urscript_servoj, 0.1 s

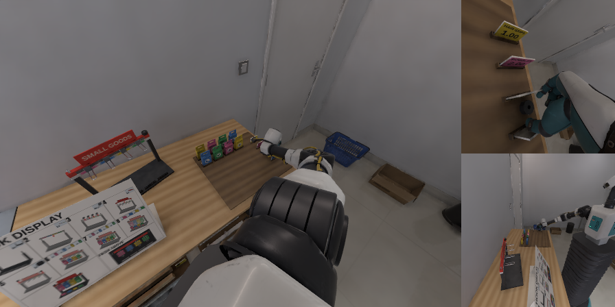R joints -17 61 59 26 -46 60, 205 -790 44, -24 -10 -97, 40 -92 0, 28, tips 15 17 124, 15 76 125, 6 44 74, -10 40 66, -21 39 59. Torso joints 449. Base. Head -56 46. Camera 34 -74 733, 39 -57 -72, -82 -57 0
servoj([-0.2947, 1.0574, 1.0319, 0.4591, -0.7955, 1.0479])
rq_move(181)
set_thumb([0.015, 0.017, 0.124])
set_index([0.015, 0.076, 0.125])
set_middle([0.006, 0.044, 0.074])
set_ring([-0.010, 0.040, 0.066])
set_little([-0.021, 0.039, 0.059])
set_torso([0.449])
set_base([0.000, 0.000, 0.0000])
set_head([-0.9696, 0.8022])

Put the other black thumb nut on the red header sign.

servoj([-0.1995, 0.9911, 0.9441, 0.4022, -0.7771, 0.9911])
set_base([0.000, 0.000, 0.0001])
set_head([-0.9681, 0.8008])
